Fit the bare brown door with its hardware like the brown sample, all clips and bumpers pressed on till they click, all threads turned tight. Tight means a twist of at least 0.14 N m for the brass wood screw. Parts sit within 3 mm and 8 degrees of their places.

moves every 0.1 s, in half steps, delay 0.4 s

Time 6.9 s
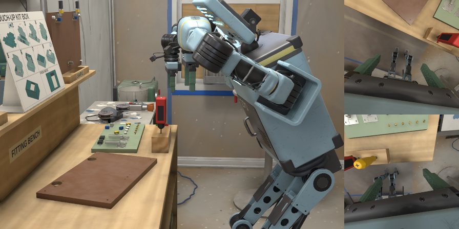C514 R499593749499600500490500600110e552522803 L516574650500600500489500599110e529533576

hold
L502498494501502503500
L503498486502506507500
L503494472506510515500
L506492458507514523500
L507488448509518528500
L508486444509520528500
L508488444509520528500
L508488446509520530500
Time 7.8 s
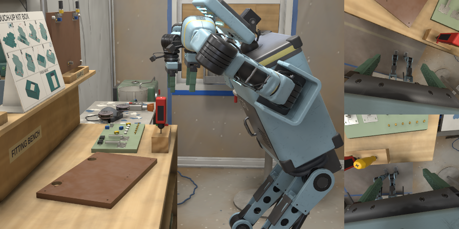C514 R499594749499600500490500600110e552522803 L516573646492600503495497600110e532534572

L508486444511520531500
L508484444511520529500e588542432
L508484444509520528500e597544438
L510484446509520530500
L510484446509518530500
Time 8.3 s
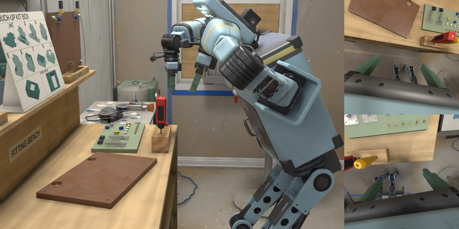C514 R499594749499600500490500600110e552522803 L519570631466593516516489598110e547541552

L510484444509518528500
L512484445511520529500
L512484445511520529500
L512482445509520530500
L512482445509520530500
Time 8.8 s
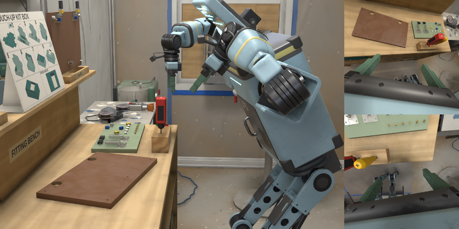C514 R499593749499600500490500600110e552522803 L521566616446578532537488592110e574554535

L512484445509520530500e605544520
L514482446509520528500e585544522
L511484453508516526500e562540523
L508490465506512519500
L506494477502508513500
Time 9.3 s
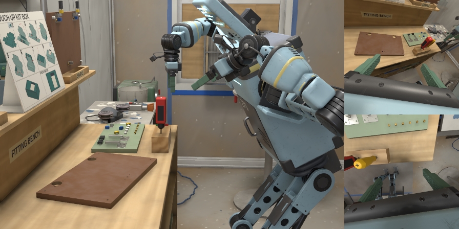C514 R499593749499600500490500600110e552522803 L525561601435557551557492582110e610569533

L504496487501506509500
L503496492
hold
hold
hold
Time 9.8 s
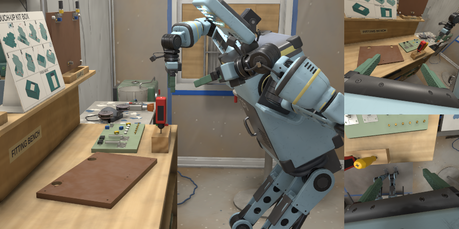C514 R499593749499600500490500600110e552522803 L527558591433541562568500574110e625578538

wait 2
R499500504
R496498513501504503500
R492498525502508507500
R490498537501510509500
R488498549503512511500e530516523
R485498556504514514500e536518525
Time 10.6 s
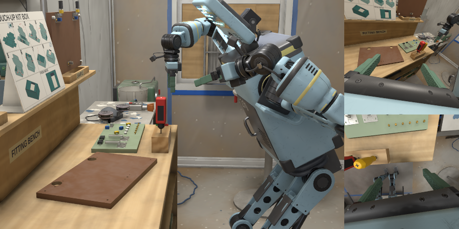C514 R499593749499600500490500599110e552523803 L528557590433540563568500573110e626578539

R485500563503516516500e539526528
R484504566503516516500e540534530
R484508566503516516500 L500500500
R485512564503518516500
R487514559502518518500
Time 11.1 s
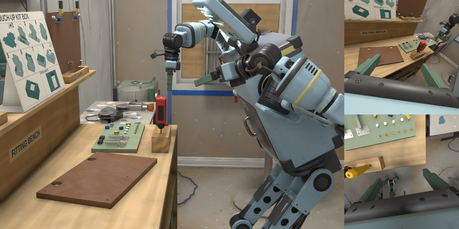C514 R496593760490599503500497600110e559527809 L528557590433540563568500573110e626578539

R485520552502514518500e525558527
R482522542501512515500e515562524
R480524533502512513500e508562520
R477526524502510513500e501560515
R476522515502506513500e496556511
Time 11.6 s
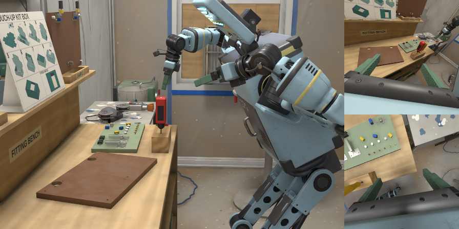C514 R492595778476597507517497598110e569539817 L528558590433540563568500573110e626578539

R475520506502504513500e491552508
R475518500503502511500e484546503
R476514496503502511500e483538501
R477510492501502509500e485532501
R482506492502500507500e483526501
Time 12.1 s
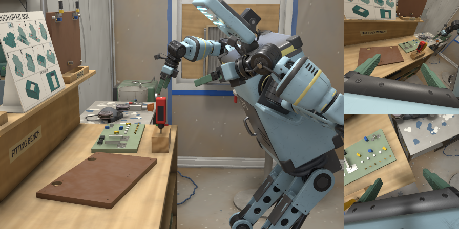C514 R486602787464593511527499596110e570556822 L528557590433540563568500573110e626578539

R487504494503500505500e490518499
R491502495501500504500e494510500
hold
hold
R500500500
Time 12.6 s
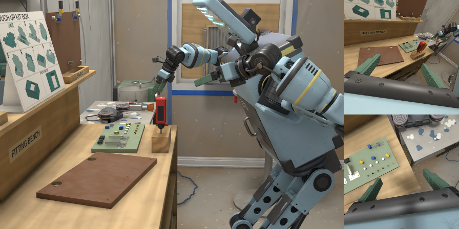C514 R480605786456589513528500596110e566566823 L528557590433540563568500573110e626578539

B502502502
B507506506
B514513511
B520519516
B526525521
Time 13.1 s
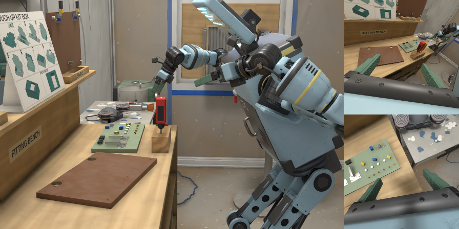C514 R478606785454588514528500596110e565567822 L528557590433540563568500573110e626578539

B531529525
B534532528
B536534529
B537536530
B536535530
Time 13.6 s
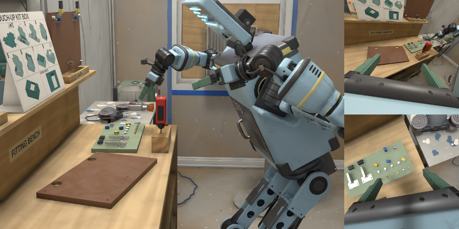C514 R464606767453588511523500597110e551567812 L524557576429540558564500577110e625578531

B534533529
B532531526
B528527523
B522521519
B516515514
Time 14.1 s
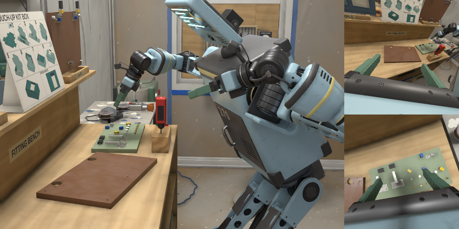C514 R437606729452588506511500599110e520567784 L519558545423540550555500584110e625578513

B510509508
B504504503
hold
hold
hold
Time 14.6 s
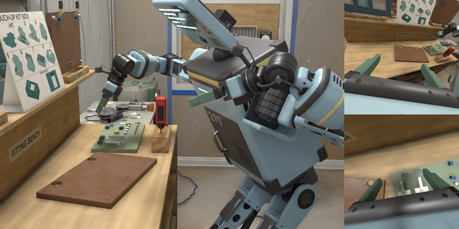C514 R423606703452588502504500600110e499567762 L518558526420540545548500587110e626578500

hold
hold
R500506500 L500506500e507494504
R500522500e500512500 L498522499e517490512
R500540500501500498500e501520498 L498538499501500498500e521496518
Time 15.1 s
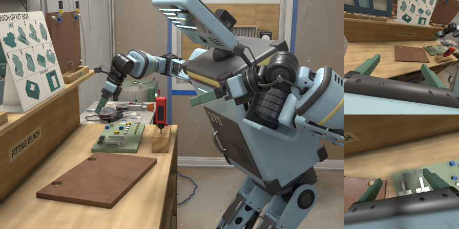C514 R423606702452588502504500600110e498567760 L518557526420540544548500588110e626578500

R500548500e502516501 L498546499e521502520
R500544500e504510501 L500542500e515510518
R502538501e504512499 L500538500e509522511
R500536500e504514499 L502538501e505528510
R500538500e505512497 L502540501e507530511
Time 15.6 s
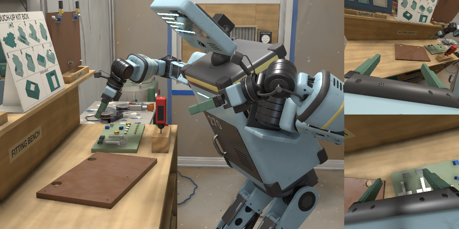C514 R423612702453588502504500600110e498570760 L518564525420540544548499588110e629577502

R500534500e505510497 L502534501e506530508
R500520500499500502500e505504497 L502522501499500502500e503526505
Re505496497 Le501512503
L500500500
hold
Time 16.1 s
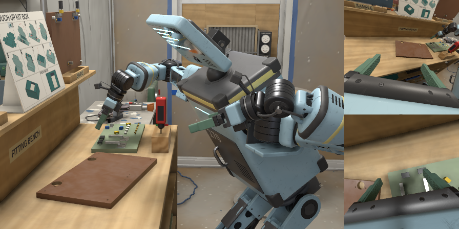C514 R423624702453588502504500600110e499573760 L518575525420541544548499588110e632583505

hold
hold
R509504510499500496490
R523508520499500489464
R539512536500500481500
R553518549500500475462
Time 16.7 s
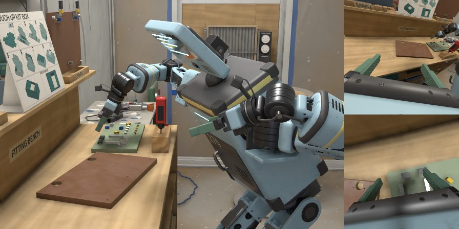C514 R423625702452588502504500600110e500573759 L518577526420540544548500588110e632586506

R557518555498500474500
R553518549498500476482
R540514537500500481500
R526508523500498487496
R514504515501500492500
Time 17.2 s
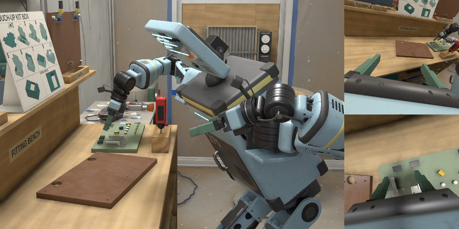C514 R431628710464593502504500600062e507563759 L518577525420540544548500588110e632586506

R509504510500500494500
hold
hold
R500500500
hold
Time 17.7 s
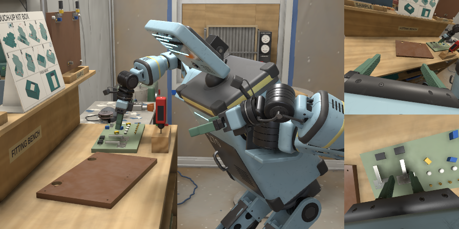C514 R440630719478598501503500600040e515557758 L518577526420540544548500588110e632586506

hold
R501520504500500500488
R502540507500500500484
R501548504
R499544502
R500532500
R502518501
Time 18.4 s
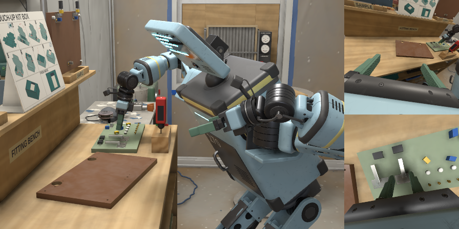C514 R441632720480598501503500600032e515557759 L518577525420540544548500588110e632586506

hold
R500502500
R498500499500502500476
hold
hold
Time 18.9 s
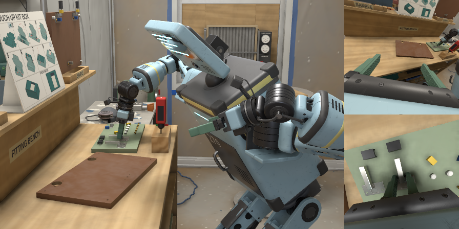C514 R441642721480598501503500600024e512559759 L518577526420540544548500588110e632586506

hold
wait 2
R500482500
R497464495
R489454469
R481454443500502500500
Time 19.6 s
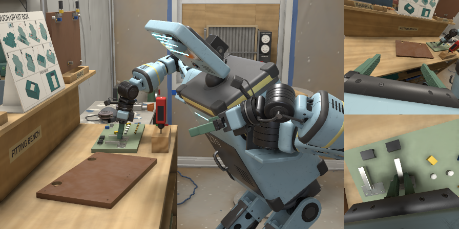C514 R441643721480598501504500600014e512559759 L518577526420540544548500588110e632586506

R479472436500504500500
R479490442500504500500
R479500444500504500500e438588502
R480500451499504502500e441630501
R484502461499504502500e443656487
